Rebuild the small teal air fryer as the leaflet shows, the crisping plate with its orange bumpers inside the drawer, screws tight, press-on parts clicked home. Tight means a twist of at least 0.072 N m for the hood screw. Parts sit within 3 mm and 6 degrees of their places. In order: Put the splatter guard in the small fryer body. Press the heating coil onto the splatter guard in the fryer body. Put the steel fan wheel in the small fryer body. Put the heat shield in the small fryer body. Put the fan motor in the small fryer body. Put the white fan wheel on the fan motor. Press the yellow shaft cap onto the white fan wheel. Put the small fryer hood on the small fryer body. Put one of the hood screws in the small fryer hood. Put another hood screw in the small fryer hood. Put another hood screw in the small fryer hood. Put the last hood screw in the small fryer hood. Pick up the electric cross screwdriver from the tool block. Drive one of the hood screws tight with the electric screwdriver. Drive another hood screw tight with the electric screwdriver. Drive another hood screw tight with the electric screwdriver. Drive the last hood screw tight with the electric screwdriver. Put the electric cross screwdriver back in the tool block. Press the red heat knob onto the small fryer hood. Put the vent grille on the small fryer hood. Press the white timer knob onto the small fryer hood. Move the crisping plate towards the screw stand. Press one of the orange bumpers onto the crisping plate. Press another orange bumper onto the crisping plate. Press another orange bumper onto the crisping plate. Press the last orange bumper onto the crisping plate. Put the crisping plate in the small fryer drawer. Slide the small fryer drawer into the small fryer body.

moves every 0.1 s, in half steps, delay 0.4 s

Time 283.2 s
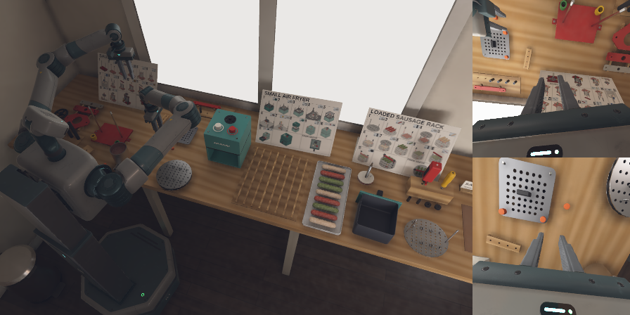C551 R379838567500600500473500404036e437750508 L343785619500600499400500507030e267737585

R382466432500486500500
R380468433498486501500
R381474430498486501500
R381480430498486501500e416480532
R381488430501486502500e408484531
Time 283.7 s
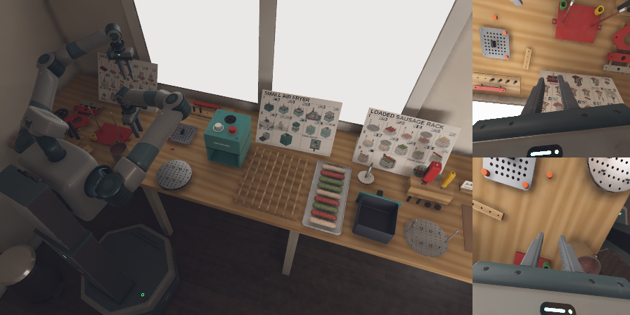C551 R355829554501600500482500402036e426742513 L343785619500600499400500507030e267737585

R379498431501486502500e402490530
R382514432500486503500
R390532436498488501500
R413558449498490501500
R436580463500492500500
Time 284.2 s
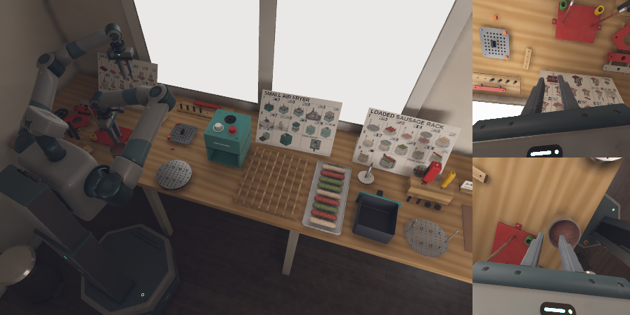C551 R330824540501600500492500400036e409737520 L343785619500600499400500507030e268737585

R465604477
R483612488
R495602494
R499578496
R500544497
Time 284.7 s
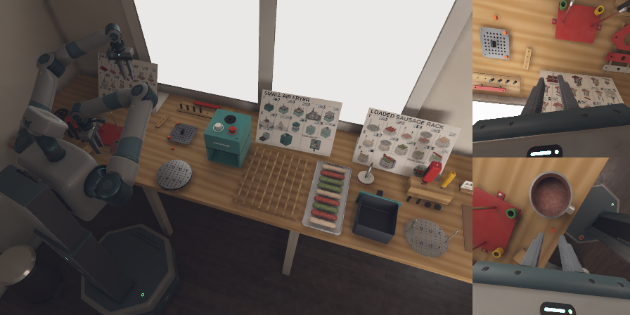C551 R308832529501600500500500400036e389741526 L343785619500600499400500507030e268737585

R500520497501500502500
hold
hold
hold
R500516497
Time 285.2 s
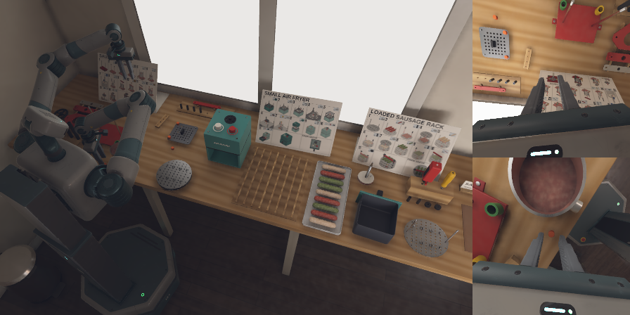C551 R306851527501600500501500400036e385753528 L343785619500600499400500507030e268737585

R500532497
R500544497
R500544497e502540503
R500530497e507538502
Re506522501
